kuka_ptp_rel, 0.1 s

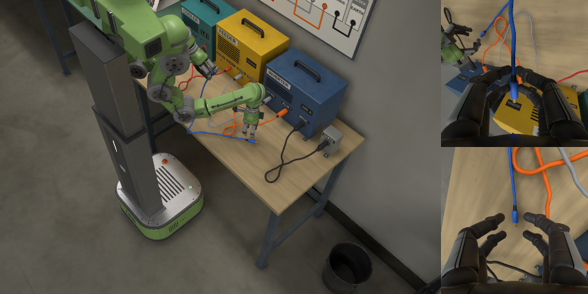R joints 37 -25 43 94 121 145 53, 331 -393 908, 1 -2 -100, 85 52 -1, 30, tips 18 -23 146, 18 23 146, -18 23 147, -18 -23 147. L joints -52 -12 32 123 120 147 82, 324 -115 1071, 31 -40 -86, 7 92 -39, 3, tips 18 7 147, 18 -12 147, -18 -13 146, -18 13 146. Torso joints 791. Base. Camera -553 -1129 2337, 40 43 -81, 74 -67 1

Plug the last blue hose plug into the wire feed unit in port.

R: PTP_REL {A1 -0.08, A2 0.02, A3 -0.16, A4 0.08, A5 0.15, A6 -0.20, A7 0.24}
R: GRIP(30.3)
L: PTP_REL {A1 -0.01, A2 -0.09, A3 0.04, A4 0.10, A5 -0.03, A6 0.03, A7 -0.02}
L: GRIP(0.0)
